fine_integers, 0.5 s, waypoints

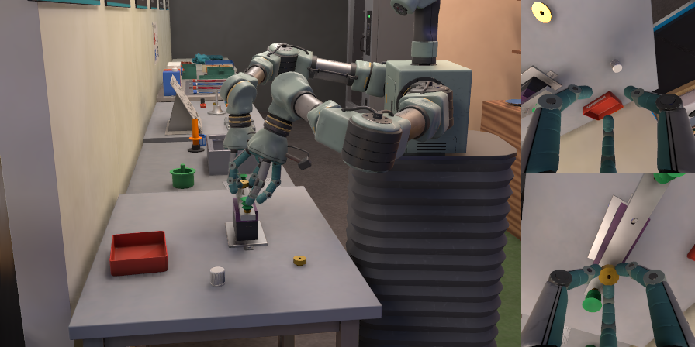R 493 58 138, -4 5 -100, 99 12 -3, 24, tips 0 -20 147, 18 10 146, -16 10 146. L 447 345 191, 38 12 -92, -21 98 4, 54, tips 0 35 147, 30 -17 146, -30 -17 146. Base. Camera 311 1575 579, 9 -96 -27, -100 -9 -1
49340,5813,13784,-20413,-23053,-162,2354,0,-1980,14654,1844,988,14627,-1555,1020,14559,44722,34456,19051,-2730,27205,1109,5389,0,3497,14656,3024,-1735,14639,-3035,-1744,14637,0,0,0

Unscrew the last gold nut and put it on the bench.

46778,575,16784,-23494,-19890,-271,860,0,-613,14040,145,-262,13627,-145,313,13749,44703,34465,19061,-2730,27202,1104,5399,0,3506,14654,3030,-1746,14633,-3042,-1753,14631,9,28,2
